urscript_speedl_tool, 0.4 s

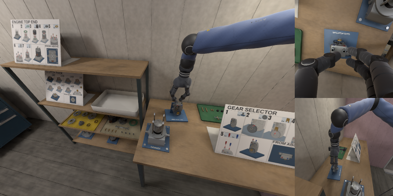R 218 439 550, -1 100 0, -100 -1 -1, 13, tips 0 -19 177, 15 18 178, -15 16 178. Base. Camera 1452, 0 62 79, 100 0 0

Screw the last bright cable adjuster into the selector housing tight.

speedl(in_tool([0.005, 0.014, -0.001, 0.00, 0.01, -1.88]), a=5)
rq_move(232)
set_thumb([0.000, 0.000, 0.000])
set_index([0.000, 0.000, 0.000])
set_middle([0.000, 0.002, 0.000])
set_base([0.000, 0.000, 0.000])
